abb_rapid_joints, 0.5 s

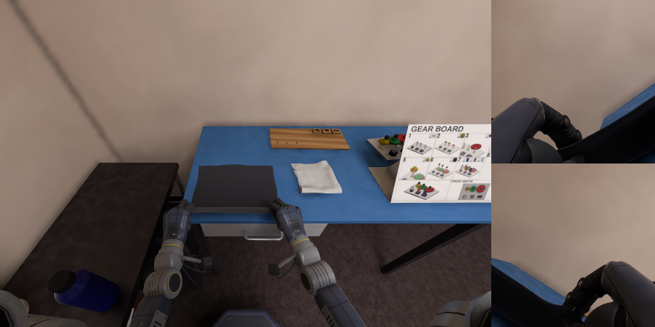R joints -31 -24 12 102 11 11 -1, 455 -96 892, 74 28 -61, 60 12 79, 0, tips 15 42 122, 23 57 125, 6 56 124, -10 43 56, -22 41 51. L joints -5 -28 2 105 25 13 -24, 454 198 891, 78 3 -62, -62 -2 -79, 0, tips 16 -42 122, 24 -55 125, 6 -56 124, -11 -43 56, -22 -42 51. Torso joints 615. Base. Head 0 46. Camera 111 0 1477, 70 0 -72, 0 -100 0
T_ROB_R: MoveAbsJ [-30.8,-24.5,12.3,102.1,11.2,11.2,-1.4], vmax, fine, tool0;
T_ROB_R: g_MoveTo 0.0;
T_ROB_R: Set_thumb [15.3,42.1,122.4];
T_ROB_R: Set_index [22.9,57.2,124.7];
T_ROB_R: Set_middle [6.0,55.8,124.1];
T_ROB_R: Set_ring [-10.0,43.3,55.8];
T_ROB_R: Set_little [-21.7,41.5,51.1];
T_ROB_L: MoveAbsJ [-5.0,-27.5,1.6,104.5,25.2,12.9,-24.2], vmax, fine, tool0;
T_ROB_L: g_MoveTo 0.0;
T_ROB_L: Set_thumb [15.8,-41.7,122.0];
T_ROB_L: Set_index [23.8,-55.2,124.8];
T_ROB_L: Set_middle [5.6,-55.9,124.1];
T_ROB_L: Set_ring [-10.6,-43.3,56.1];
T_ROB_L: Set_little [-22.0,-41.6,51.3];
Set_torso [614.7];
Set_base [0.0,0.0,0.0];
Set_head [0.1,45.8];

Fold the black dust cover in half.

T_ROB_R: MoveAbsJ [-38.6,-14.6,25.5,110.6,15.5,-20.8,-0.9], vmax, fine, tool0;
T_ROB_R: Set_thumb [16.3,50.3,119.4];
T_ROB_R: Set_index [22.3,52.5,123.2];
T_ROB_R: Set_middle [6.3,52.1,122.3];
T_ROB_R: Set_ring [-10.2,43.6,55.6];
T_ROB_R: Set_little [-21.0,40.6,51.8];
T_ROB_L: MoveAbsJ [33.8,-18.9,-27.0,114.5,9.4,-23.1,-19.1], vmax, fine, tool0;
T_ROB_L: Set_thumb [16.7,-49.0,119.2];
T_ROB_L: Set_index [22.4,-50.0,122.5];
T_ROB_L: Set_middle [5.5,-51.3,122.0];
T_ROB_L: Set_ring [-10.8,-43.5,55.7];
T_ROB_L: Set_little [-21.6,-41.6,51.4];
Set_torso [615.7];
